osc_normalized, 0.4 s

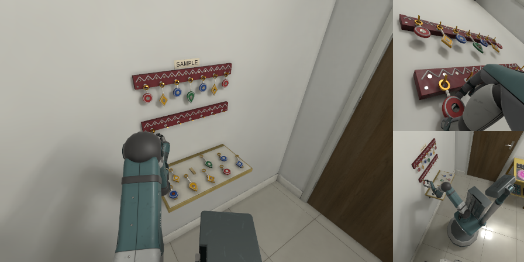R 204 -616 1018, 66 -74 12, -63 -47 62, 24, tips 15 20 124, 15 73 126, 6 45 63. Base. Head -86 32. Camera -54 83 1511, 6 -85 -53, -100 -7 0

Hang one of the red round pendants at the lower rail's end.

[0.000, 0.000, 0.000, 0.000, 0.000, 0.000, 0.47, -0.005, -0.100, 0.017, -0.011, 0.106, 0.019, 0.000, 0.000, 0.000, 0.000, 0.000, 0.000, 0.000, 0.000]
